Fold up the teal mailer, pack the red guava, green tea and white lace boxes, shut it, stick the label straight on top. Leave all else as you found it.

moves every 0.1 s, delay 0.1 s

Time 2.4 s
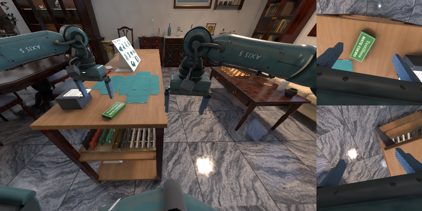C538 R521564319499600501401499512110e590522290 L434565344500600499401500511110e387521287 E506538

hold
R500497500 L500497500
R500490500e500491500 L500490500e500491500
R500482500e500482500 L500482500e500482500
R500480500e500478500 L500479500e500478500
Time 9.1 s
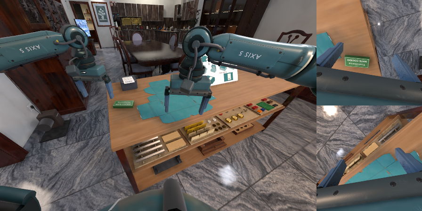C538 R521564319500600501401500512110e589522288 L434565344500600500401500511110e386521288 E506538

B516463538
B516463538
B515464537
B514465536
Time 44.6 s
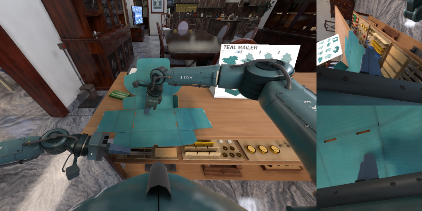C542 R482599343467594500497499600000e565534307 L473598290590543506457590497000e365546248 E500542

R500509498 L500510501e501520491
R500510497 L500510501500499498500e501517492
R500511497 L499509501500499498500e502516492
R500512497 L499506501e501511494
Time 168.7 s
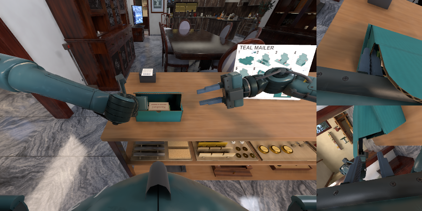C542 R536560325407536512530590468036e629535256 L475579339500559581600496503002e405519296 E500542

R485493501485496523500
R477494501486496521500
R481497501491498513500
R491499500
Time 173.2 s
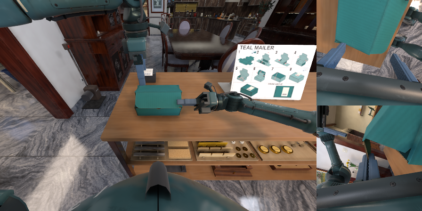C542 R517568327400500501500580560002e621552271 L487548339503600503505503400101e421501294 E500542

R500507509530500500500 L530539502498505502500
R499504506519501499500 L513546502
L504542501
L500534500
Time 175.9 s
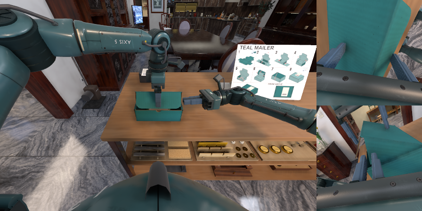C542 R526574337401513500502516599012e619555273 L498574340500600501499501400101e433512303 E500542

R495513503
R496514500
R499513500500500500500
R500509500
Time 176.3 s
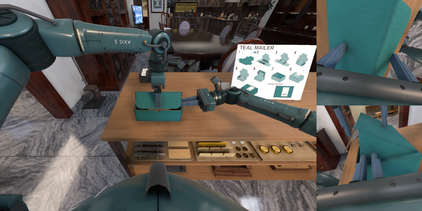C542 R524579339401517501501500600012e617557275 L498574340500600500499500400101e433512303 E500542

R500509500
hold
hold
L500501508500500500467
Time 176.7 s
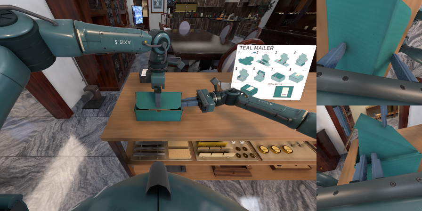C542 R524579340401515501501499600012e617558275 L498574340500600500499500400101e433512303 E500542

L500502515
L500502516
L500503512
L500503507
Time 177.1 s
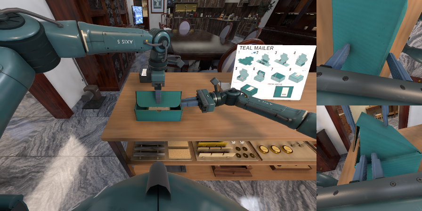C542 R524579340401515501501499600012e617558276 L498574344500600501499501400079e435513304 E500542

hold
hold
L500506501499500500507
L500509500
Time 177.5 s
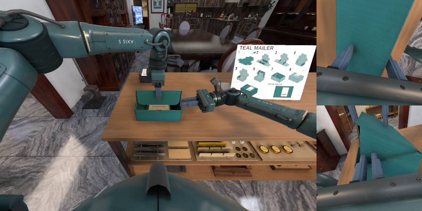C542 R524579340401515501501499600012e617558276 L498574345500600501499501400068e436514304 E500542

L500510498
L500508496
L499508493499501500500
R500509500 L499508491
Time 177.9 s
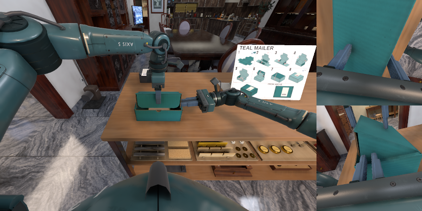C542 R524579340401515501501499600012e617558275 L498576344500600502499502400076e435514304 E500542

L499509487
L500509482e497497499
L501511480
L501513481
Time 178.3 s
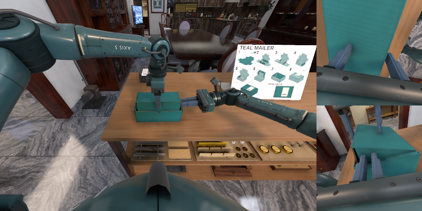C542 R524579340401515501501499600012e617558275 L498579338500600502499502400076e433513303 E500542

L500519484
L500521488
L500515493
L500509496
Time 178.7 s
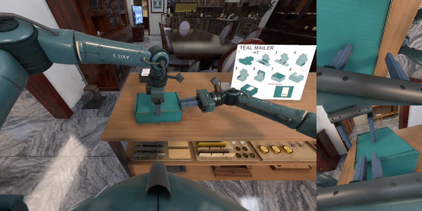C542 R524579340401515501501499600012e617558275 L498585333500600502498502400076e431514303 E500542

hold
hold
R511492495499500491520 L499483501499500501460
R520477489498500483500 L497461509503500501460
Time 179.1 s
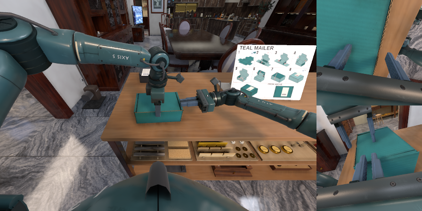C542 R524579339401516501501499600013e617558275 L498584333500600503498503400076e431514303 E500542

R523469483499500477500 L494459530515499499460
R519476479500500473500 L489477547525499499466
R517483480500500471500 L487492556530500500500e494488493
R518484479499499470500 L488496557531500500500e497491495
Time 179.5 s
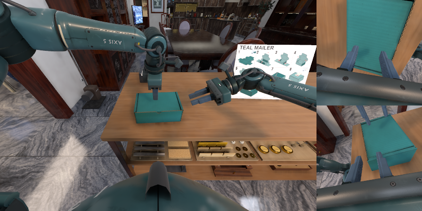C542 R533569332413549501501500600032e623544269 L495572347500596528499528404043e429507300 E500542

R519484478499499470500 L488496557532499500500
R518484478500500471500 L487496558532499499500
R518484479500500471500e495473502 L487495556532500499500
R519482478499499470500e492470505 L487496556532500500500
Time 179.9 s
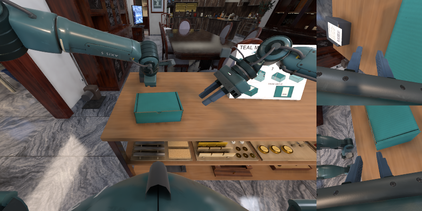C542 R541562322440580501501499600032e623532267 L489570371500575566500566425032e428505299 E500542

R519482478499499470500 L486499558529500500500
R519482478499499471500 L484504561524500499500
R519481478499499471500 L481514560516500499500
R518481479499499473500 L480520554
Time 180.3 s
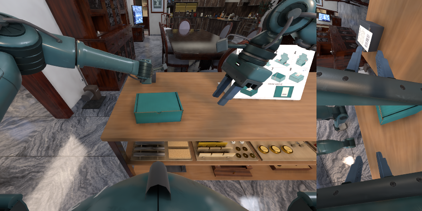C542 R549555313479598501501499600032e620521269 L483571395500546589500589454032e429514303 E500542

R512487486499500482500 L486515534e510521508
L495505513501500500500
L501500501
hold
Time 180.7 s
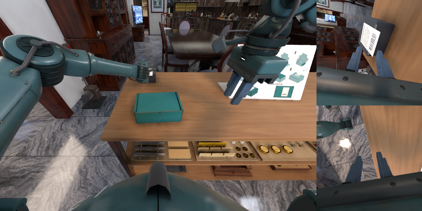C542 R553550309500600501501499600032e616514271 L478575407500542591500591458032e432523306 E500542

hold
hold
R499501500
R499502500 L501500500
hold
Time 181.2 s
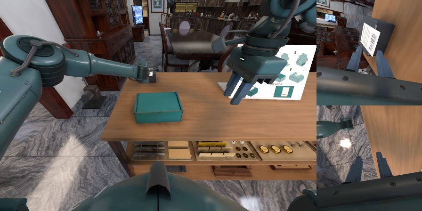C542 R553551309500600500501500600032e616514271 L479575407500542591500591458032e432523306 E500542

hold
hold
L500510505500501500496
L501519510
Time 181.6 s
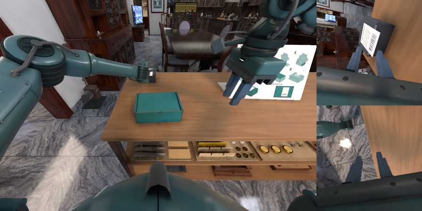C542 R553551309500600500501500600032e616514271 L479576407500542591500591458032e433523306 E500542

L501521515
L501514518
L500508519
L500505517e509519501
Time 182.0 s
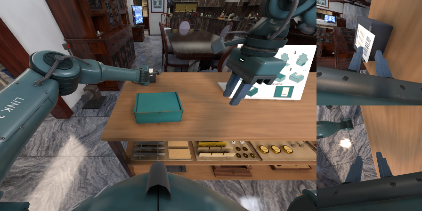C542 R553551309500600500501500600032e616514271 L479583413500542591500591458028e437530308 E500542

L500502510
L499501503
hold
hold
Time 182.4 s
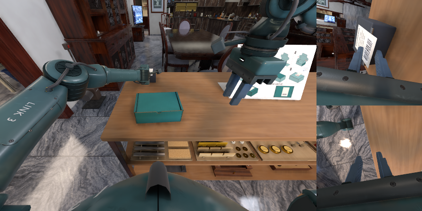C542 R553551309500600500501500600032e616514271 L479584417501542591500591458028e440535308 E500542

L500500500500500500472
hold
hold
hold
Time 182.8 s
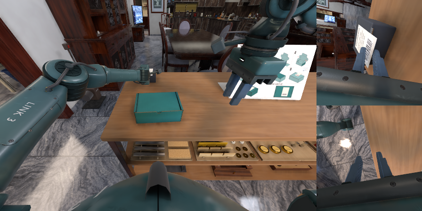C542 R553551309500600500501500600032e616514271 L479584417501542591500591458013e440535308 E500542

hold
hold
L500508499
L500503500
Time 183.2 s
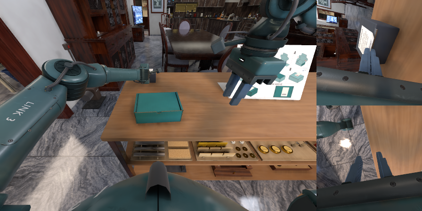C542 R553551309500600500501500600032e616514272 L479582418501540592500592460000e440535309 E500542

L500496501
L500486502
L500473503
L501459497
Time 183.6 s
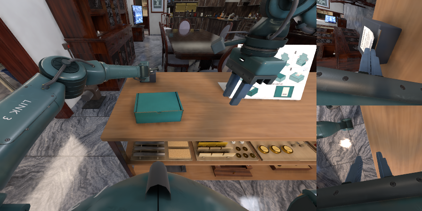C542 R553551309500600500501500600032e616514271 L479578418501542591500591458000e440533308 E500542

L503450487
L509461468
L515480450500499500500e480464488
L518496441e484471489
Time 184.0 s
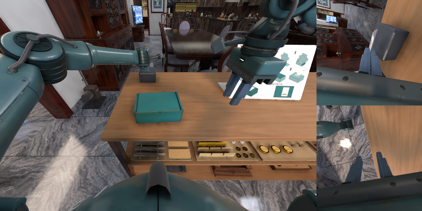C542 R553551309500600500501500600032e616514272 L482561409501542591500591458000e435521306 E500542

L519502439500498500500e490477490
L519504440
L520505439500498500500
L519504439
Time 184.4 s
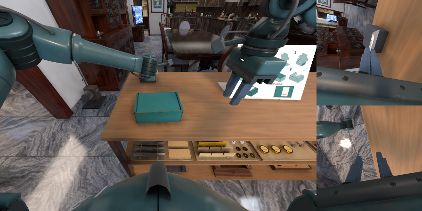C542 R553551309500600500501500600032e616514271 L489561384499542591501591458000e429510301 E500542

L520504439499498500500e511486495
L519504439e517486495
L520505439500498500500
L519506439500498500500
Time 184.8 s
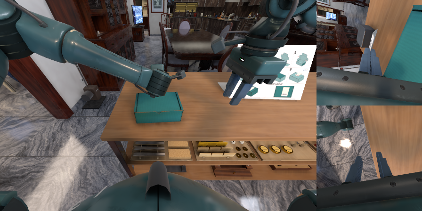C542 R553551309500600500501500600032e616514272 L497562358497542591502591458000e433505299 E500542

L518505443
L512503464
L505502486500499500500
hold
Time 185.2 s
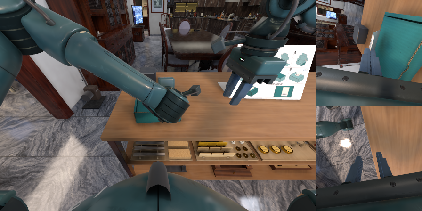C542 R553551309500600500501500600032e616514272 L503563339495542591502591458000e441503299 E500542

hold
L501506502
L502512503
L502515501
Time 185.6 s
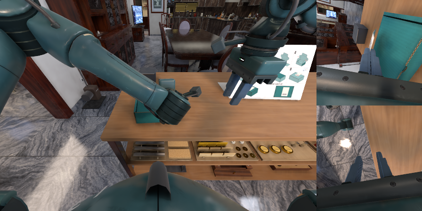C542 R553551309500600500501500600032e616514272 L503565340495542591502591458000e442503299 E500542

L501515499
L500516496
L500516494
L501517493
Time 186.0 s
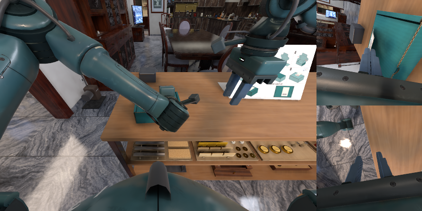C542 R553551309500600500501500600032e616514271 L504572339495542591503591458000e445507301 E500542

L501517493e510507503
L500517494
L500514496
L500510497
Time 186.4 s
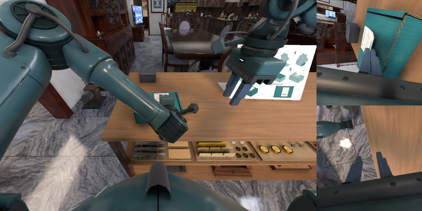C542 R553551309500600500501500600032e616514272 L504579336495542591502591458000e448511302 E500542

L500506498
hold
hold
hold
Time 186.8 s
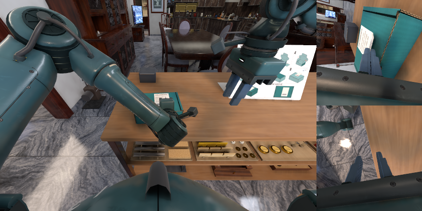C542 R553551309500600500501500600032e616514271 L504581336495542591502591458000e450513303 E500542

L500499500499500500510
L500497500
L500496498
L500497494
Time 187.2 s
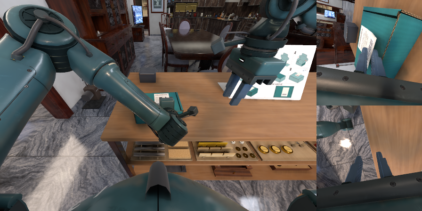C542 R553551309500600500501500600032e616514271 L504581336495542590502591458010e449512303 E500542

L501497488
L502496483
L501492482
L501490489
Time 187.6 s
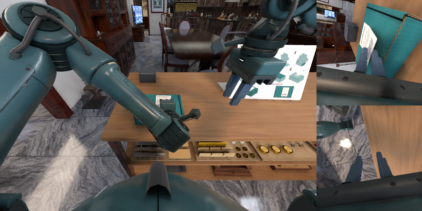C542 R553551309500600500501500600032e616514271 L504579330495543590502590457010e450511302 E500542

L499494511
L498502530
L498514527
L499522511
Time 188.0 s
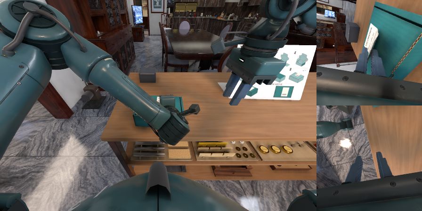C542 R553551309500600500501500600032e616514271 L504578336495542590502591458010e448510302 E500542

L501517500
hold
hold
hold
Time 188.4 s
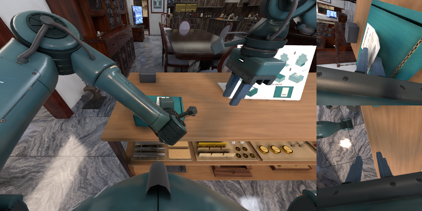C542 R553551309500600500501500600032e616514272 L504582337495540591503591460008e450514303 E500542

L501499484498507500500
L502492472498514500500
L503491485498511500500e488485494
L502495509
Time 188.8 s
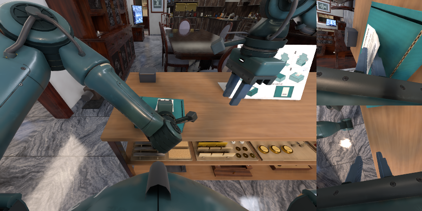C542 R553551309500600500501500600032e616514271 L504579330505542591498591459010e447511302 E500542

L502507515
L500513506
L500503500500501500500
L500492501
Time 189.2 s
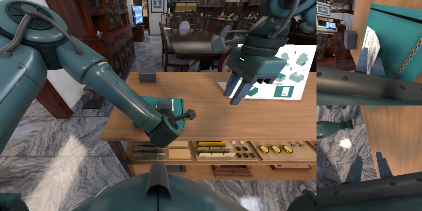C542 R553551309500600500501500600032e616514272 L505581335506541591497591459009e446511302 E500542

L501491510
L501496518
L500507515
L500513506
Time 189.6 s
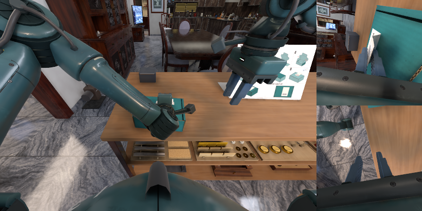C542 R553551309500600500501500600032e616514272 L505578339507542591497591458010e444509302 E500542

L501504500
L500492501
L501491510
L501495519500500500497e497497499
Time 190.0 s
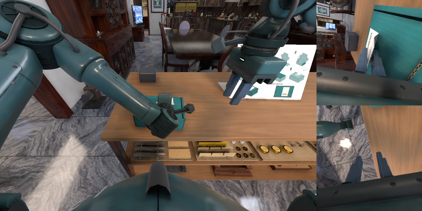C542 R553551309500600500501500600032e616514271 L505579340507542590497591458010e443510302 E500542

L501506516500500500508e501504502
L501510507e504506503
L501504499
L500491501
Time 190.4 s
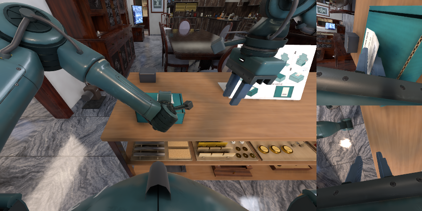C542 R553551309500600500501500600032e616514271 L506581346507542591497591458008e443512303 E500542

L501490511
L501496519
L501507515
L500513506
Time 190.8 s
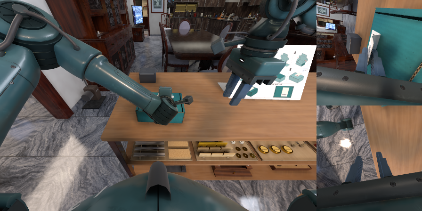C542 R553551309500600500501500600032e616514272 L506579350507542590497591458009e442511302 E500542

L500504501
L500490499
L500490500
L500495500
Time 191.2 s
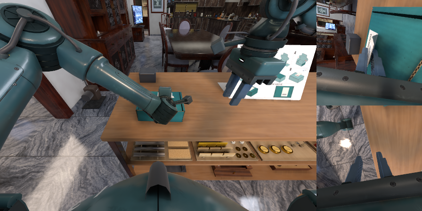C542 R553551309500600500501500600032e616514271 L506579351507542590497591458009e442512303 E500542

hold
hold
L499495500501500500540
L493474498501500500540
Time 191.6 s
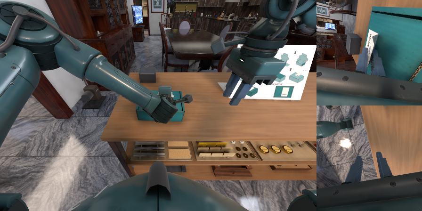C542 R553551309500600500501500600032e616514271 L506578351507543590497591458010e442511303 E500542

L483454495500500500540e475467482
L464456490500500500540
L447471485500500501537
L437480484e436484471
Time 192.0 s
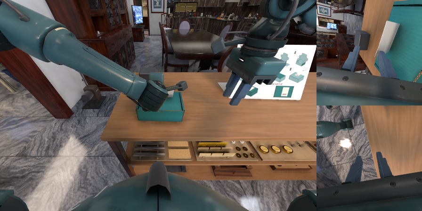C542 R553551309500600500501500600032e616514272 L495563348507542591497591458046e431501297 E500542

L436482483e434489464
L435482483e432496456
L439483484e434504453
L461490490e459506468
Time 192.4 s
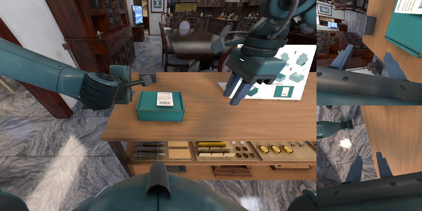C542 R553551309500600500501500600032e616514271 L469554341507542590497591458070e404496282 E500542

hold
L499501500
hold
R497501502500500500540
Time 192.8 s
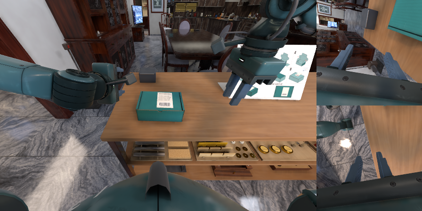C542 R553551309500600500501500600032e616514271 L463553339507542590497591458070e393498274 E500542

R482507515500500500540e485493515
R467514529501500500540
R458518536501501499538 L499501501
R456519537
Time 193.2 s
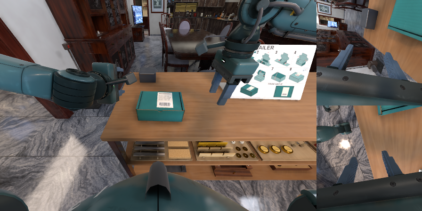C542 R544554316500600500501500600059e610512277 L463553339507542590497591458070e393498274 E500542

R456520538501501500500
R457519538502501500500
R457519537
R457519537502501501500e454505524
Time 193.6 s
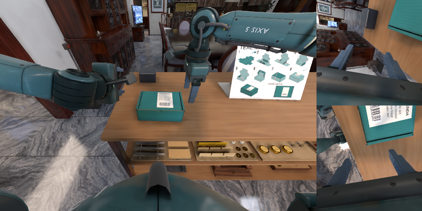C542 R526562332501600501503499600084e593512292 L463553339507542590497591458070e393498274 E500542

R458521537502501501500
R460524535502501500500
R470534525
R483540514
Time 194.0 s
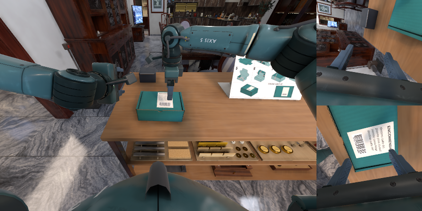C542 R509571347501600503504497600084e573516302 L463553339507542590497591458070e393498274 E500542

R495534505
R499522501
R500510500
R500508500
